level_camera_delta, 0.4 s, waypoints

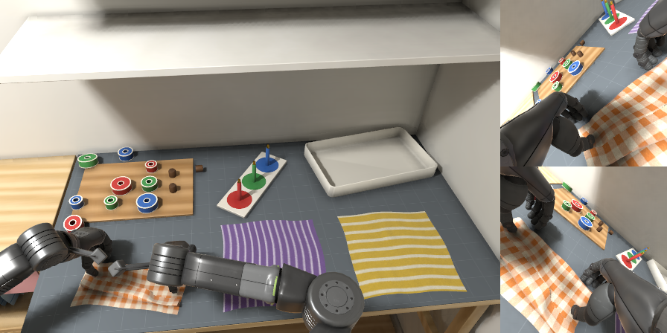R -173 838 546, 0 100 0, -10 0 99, 49, tips 15 15 124, 21 79 125, 4 78 125, -12 79 121, -28 81 109. L -358 837 584, 0 100 0, -21 0 -98, 36, tips 15 -21 124, 21 -72 125, 4 -73 125, -12 -73 122, -27 -75 109. Base. Camera 855, 0 67 74, 100 -1 0

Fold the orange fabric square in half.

R501506500500500500501t500500500i500500500m500500500r500501500l500500500 L500505500500500500499t500499500i500500500m500500500r500500500l500500500 B500500500
